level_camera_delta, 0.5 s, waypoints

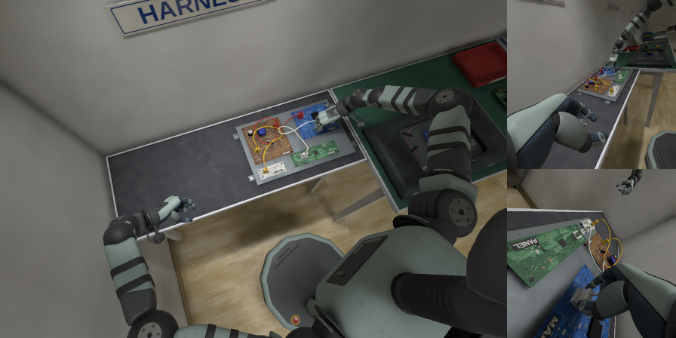R 288 944 540, -11 99 11, -95 -8 -31, 9, tips 11 24 105, 13 55 106, 6 37 55, -8 35 50. L -185 796 148, 59 80 -14, -25 1 -97, 12, tips 13 -22 104, 12 -57 105, 5 -37 62, -8 -34 55. Base. Camera 985, 1 94 35, 100 -1 0

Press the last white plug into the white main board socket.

R501501499500500500510t501494500i499507500m499501509r500499506 L500500500500500500499t500500501i500500500m499500500r500500499 B500500500
